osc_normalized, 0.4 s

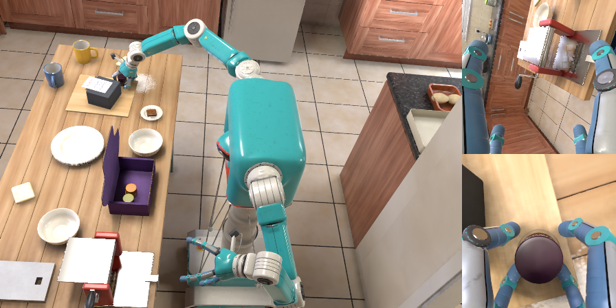R 590 -556 930, 39 -14 -91, -85 -45 -29, 58, tips 0 -36 123, 36 0 124, 0 35 123, -35 0 123. L 233 507 1205, 83 -29 -47, -47 -82 -33, 126, tips 0 73 123, 73 0 123, 0 -73 123, -73 0 123. Base. Camera 276 1053 2329, -10 -64 -76, -99 4 11

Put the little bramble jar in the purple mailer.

[0.000, 0.000, 0.000, 0.000, 0.000, 0.000, 0.30, 0.000, 0.053, 0.000, -0.049, 0.000, 0.000, 0.000, -0.047, 0.001, 0.042, 0.000, 0.001, 0.000, 0.000, 0.000, 0.000, 0.000, 0.000, -0.72, 0.000, -0.064, 0.005, -0.071, 0.000, 0.006, 0.000, 0.071, 0.006, 0.071, 0.000, 0.006, 0.000, 0.000, 0.000]
